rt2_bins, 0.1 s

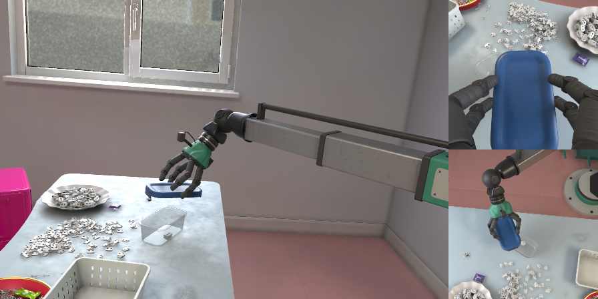R 622 790 127, -31 57 -76, 89 46 -1, 68, tips 18 -42 144, 18 42 144, -18 50 144, -18 -50 144. Camera -535 697 553, 97 -4 -26, -2 -100 8

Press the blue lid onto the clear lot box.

0 121 129 130 131 131 150 116 128 128 128 128 128 128 128 128 128 128 128 128
